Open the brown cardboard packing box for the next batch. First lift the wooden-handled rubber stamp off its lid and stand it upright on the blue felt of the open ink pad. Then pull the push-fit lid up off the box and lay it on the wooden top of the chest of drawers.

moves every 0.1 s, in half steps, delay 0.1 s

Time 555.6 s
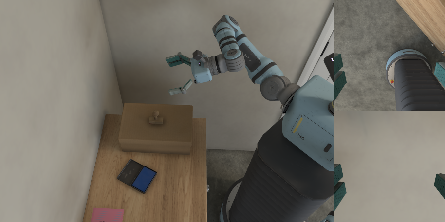C555 R497708436406533501501505400120e554706493 L566783271500600500435500576120e609744308

hold
R500494500e500496500 L500494500
R500482500e500484500 L500482500e500484500
R502466501e502464501 L500466500e500466500
R502452501e512440501 L500452500e500454500
R502444499e522422502 L502446501e498450499
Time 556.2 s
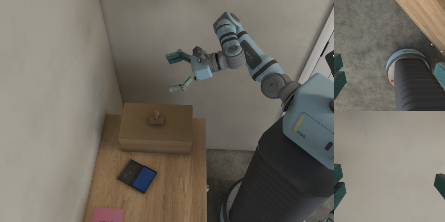C555 R497705436406533501501505400120e555702493 L565779271500600500435500576120e609741308

R502446499e516432502 L502448501e500452500
R502450499e506446500 L502452501e500452500
R501458498e494464498 L500460500e500456500
R498458499e496460499 L498458499e500456500
R498460499e496460499 L500460500e500458500
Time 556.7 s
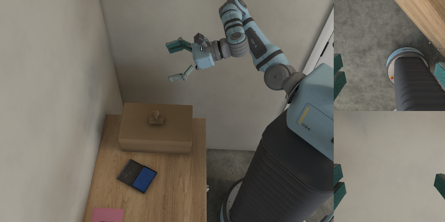C555 R498690436406533501501505400120e558686494 L566765271500600500435500576120e609728308

R500462500e494464498 L500462500e500460500
R502468499e478486496 L502468501e502464501
R502482499e472506495 Le501478502
Re483508495
hold
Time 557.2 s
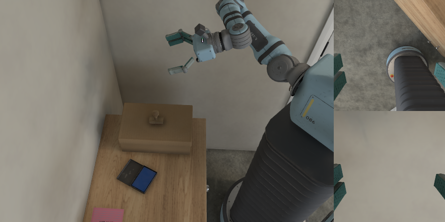C555 R498683436406533501501505400120e554680493 L566758271500600500435500576120e609719308

hold
hold
hold
R502500501498500499500
R496504501490504497500
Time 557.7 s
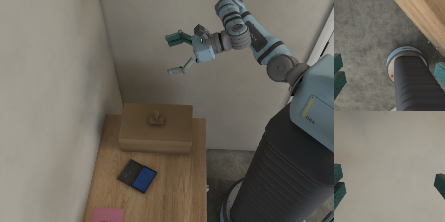C555 R497683436406533501501505400120e554681493 L566758271500600500435500576120e609719308

R490510499478508496500
R484518498467514493500
R482526497455520490500
R478534498443526487500 L500498500
R476540498431532486500
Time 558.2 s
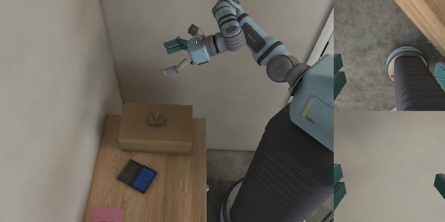C555 R494688436408539502488478403120e552682492 L566758271500600500435500576120e609719308

R471550498424540483500e476530487
R469560500418548480500e482526489
R469570500413556478500e480530488
R472576503411564478500e479538486
R474586505409572477500e477542485
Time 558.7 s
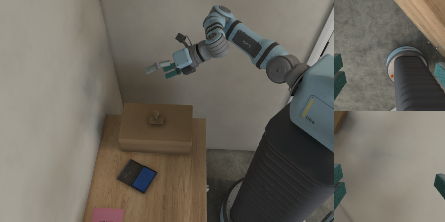C555 R486703435417556503449427453120e545691489 L566758271500600500435500576120e609719308

R477594508409580475500e481548485
R482602512413588476500e487552486
R490604516419594478500e491552487
R495604517427594478500
R504604518433596480500
